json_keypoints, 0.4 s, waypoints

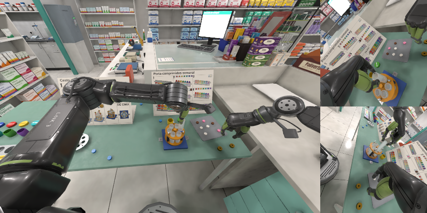R 452 -248 121, 0 0 -100, 17 98 0, 18, tips 15 24 124, 15 70 125, 6 43 74, -10 41 66, -22 39 60. L 469 -25 167, -1 0 -100, -97 26 1, 11, tips 15 -28 124, 15 -63 125, 7 -45 63, -10 -43 55, -22 -42 51. Base. Camera 107 14 549, 74 14 -65, 19 -98 0
{"right": {"points": [452.5, -248.6, 241.3, 449.1, -266.9, 121.2, 455.6, -229.5, 121.3], "thumb": [15.2, 23.7, 124.4], "index": [15.3, 70.0, 125.2], "middle": [6.2, 43.3, 74.1], "ring": [-10.3, 40.7, 65.5], "little": [-21.7, 39.3, 59.8]}, "left": {"points": [469.7, -25.3, 287.3, 453.9, -21.4, 167.4, 484.0, -29.5, 167.2], "thumb": [15.3, -27.9, 124.1], "index": [15.2, -63.4, 125.2], "middle": [6.7, -44.6, 62.8], "ring": [-9.9, -43.4, 55.4], "little": [-21.9, -41.7, 50.5]}, "base": [0.0, 0.0, 0.000]}

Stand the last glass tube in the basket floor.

{"right": {"points": [453.0, -248.2, 241.8, 449.6, -266.4, 121.7, 456.1, -229.0, 121.9], "thumb": [14.5, 22.8, 124.4], "index": [15.2, 69.4, 125.2], "middle": [6.6, 43.3, 74.2], "ring": [-10.4, 40.7, 65.0], "little": [-21.4, 39.3, 59.8]}, "left": {"points": [468.5, -25.0, 283.4, 459.0, -22.4, 163.4, 478.4, -27.5, 163.5], "thumb": [16.1, -35.3, 122.5], "index": [16.9, -55.7, 122.7], "middle": [6.7, -44.6, 62.7], "ring": [-10.1, -43.6, 55.3], "little": [-21.5, -41.7, 50.5]}, "base": [0.2, 0.3, 0.000]}
